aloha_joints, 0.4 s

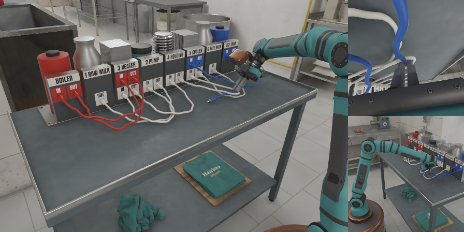R joints 5 13 96 37 90 -123, 727 77 56, -22 62 -76, -93 -36 -2, 7. Camera -305 638 568, 84 -21 -51, -23 -97 2
[0.089, 0.231, 1.677, 0.639, 1.575, -2.150, 0.06]

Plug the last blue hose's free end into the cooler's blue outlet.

[0.136, 0.231, 1.657, 0.608, 1.641, -2.213, 0.06]
